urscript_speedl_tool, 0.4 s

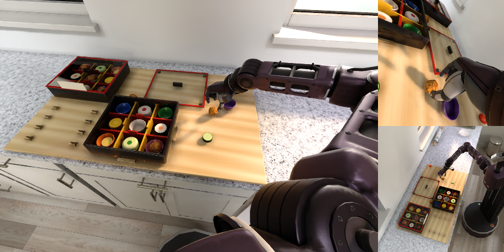R 92 446 453, 0 100 0, -67 0 75, 26, tips 13 13 104, 13 67 105, 5 37 62, -8 34 54, -18 33 49. Base. Camera 1420, 0 79 62, 100 0 0

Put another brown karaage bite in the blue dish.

speedl(in_tool([0.000, -0.001, 0.041, 0.00, 0.00, 0.00]), a=5)
rq_move(168)
set_thumb([0.000, 0.004, -0.001])
set_index([0.000, -0.006, 0.000])
set_middle([0.000, 0.000, -0.001])
set_ring([0.002, 0.000, 0.000])
set_little([0.000, 0.002, 0.001])
set_base([0.000, 0.000, 0.000])
